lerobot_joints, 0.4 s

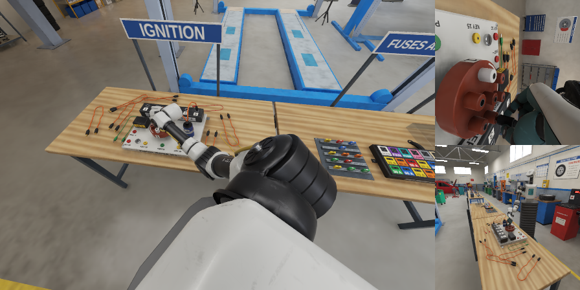R joints 31 10 67 13 -40 -68, 670 -353 137, 53 -54 -65, 71 70 -1, 2, tips 10 39 122, 15 66 126, 7 46 62, -10 43 56, -22 42 51. Torso joints 444. Base. Head -52 55. Camera 35 -59 736, 35 -45 -82, -79 -61 0
{"j1.pos": 30.5, "j2.pos": 10.1, "j3.pos": 67.0, "j4.pos": 13.1, "j5.pos": -40.0, "j6.pos": -68.2, "grip.pos": 2, "thumb_x.pos": 10.5, "thumb_y.pos": 38.7, "thumb_z.pos": 122.2, "index_x.pos": 14.7, "index_y.pos": 66.0, "index_z.pos": 125.9, "middle_x.pos": 6.8, "middle_y.pos": 45.6, "middle_z.pos": 62.4, "ring_x.pos": -10.1, "ring_y.pos": 42.8, "ring_z.pos": 56.1, "little_x.pos": -21.7, "little_y.pos": 42.0, "little_z.pos": 50.8, "t1.pos": 444.4, "forward.pos": 0.0, "left.pos": 0.0, "turn_left.pos": 0.0, "pan.pos": -52.3, "tilt.pos": 55.1}

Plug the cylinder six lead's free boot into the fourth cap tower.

{"j1.pos": 31.2, "j2.pos": 9.9, "j3.pos": 67.8, "j4.pos": 12.0, "j5.pos": -42.2, "j6.pos": -67.7, "grip.pos": 17, "thumb_x.pos": 13.3, "thumb_y.pos": 26.7, "thumb_z.pos": 124.0, "index_x.pos": 14.6, "index_y.pos": 71.5, "index_z.pos": 124.9, "middle_x.pos": 6.8, "middle_y.pos": 44.6, "middle_z.pos": 68.4, "ring_x.pos": -10.1, "ring_y.pos": 40.8, "ring_z.pos": 62.1, "little_x.pos": -21.7, "little_y.pos": 41.0, "little_z.pos": 53.8, "t1.pos": 444.5, "forward.pos": 0.0, "left.pos": -0.1, "turn_left.pos": 0.0, "pan.pos": -52.3, "tilt.pos": 55.1}
